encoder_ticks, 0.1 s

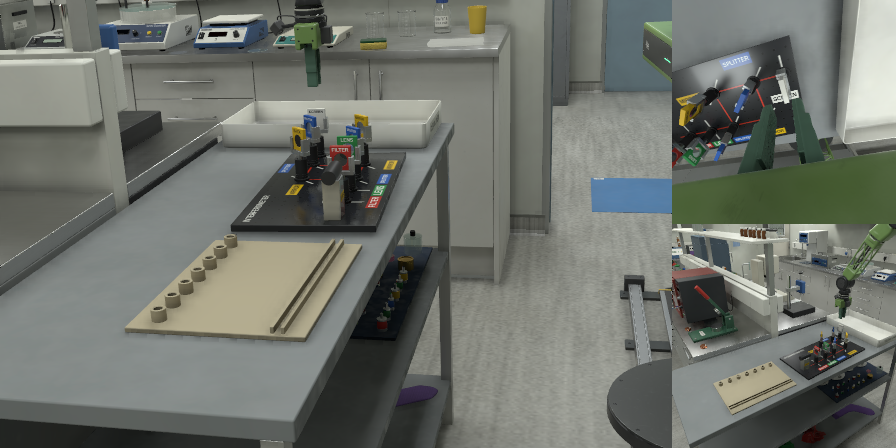R joints -1 50 99 0 32 4, 893 10 173, -1 0 -100, -6 -100 0, 22. Torso joints 849. Base. Camera 586 2044 546, 13 -94 -32, -99 -12 -6
2041,2611,3174,2050,2412,2094,22,849,0,0,2048

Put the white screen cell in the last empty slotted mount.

2041,2582,3164,2050,2457,2094,62,849,0,0,2048
